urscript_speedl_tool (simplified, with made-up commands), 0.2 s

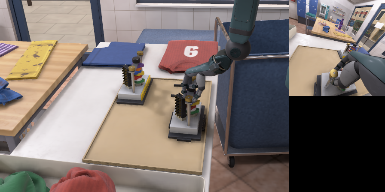R 121 639 1044, -26 94 -20, -67 -3 74, 11, tips 11 29 124, 16 65 125, 7 45 62. Base. Camera 805, -3 52 86, 100 5 0

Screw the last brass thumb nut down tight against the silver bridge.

speedl(in_tool([0.000, 0.000, 0.000, 0.00, 0.00, 0.00]), a=5)
rq_move(211)
set_thumb([-0.001, -0.023, 0.000])
set_index([0.000, 0.022, 0.001])
set_middle([0.000, 0.000, 0.000])
set_base([0.000, 0.000, 0.00])
